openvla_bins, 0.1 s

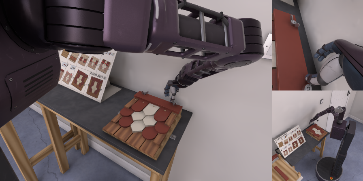R 167 35 756, -7 86 50, -23 -50 83, 42, tips 15 14 105, 20 68 105, 6 68 105, -8 34 55, -18 33 50. Base. Camera 475, 6 -86 -50

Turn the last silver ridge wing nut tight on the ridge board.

131 128 129 128 128 128 125 127 128 128 128 128 128 128 128 128 128 128 128 128 128 128 128 128 128
